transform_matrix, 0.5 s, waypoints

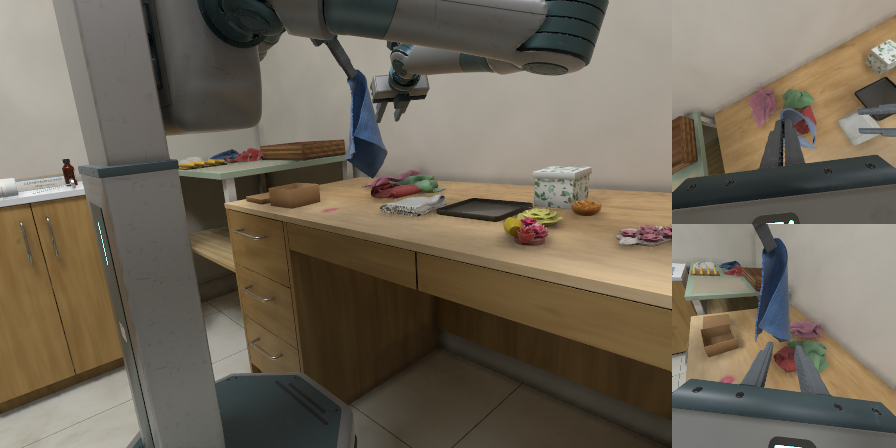R 537 -46 982, 48 76 -43, 85 -53 0, 40. L 578 135 1121, 59 -5 -81, -29 -94 -16, 4. Base. Camera -282 -832 962, 60 77 -23, 77 -63 -9
right matrix: 0.231 0.846 0.480 0.537 0.363 -0.533 0.765 -0.046 0.903 -0.002 -0.430 0.982; gripper: 0.040
left matrix: 0.757 -0.288 0.587 0.578 -0.324 -0.945 -0.046 0.135 0.567 -0.156 -0.809 1.121; gripper: 0.004
base: 0.000 0.000 0.000

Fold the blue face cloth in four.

right matrix: 0.231 0.846 0.480 0.537 0.362 -0.533 0.765 -0.046 0.903 -0.002 -0.430 0.982
left matrix: 0.756 -0.290 0.587 0.578 -0.330 -0.943 -0.041 0.135 0.566 -0.163 -0.808 1.121
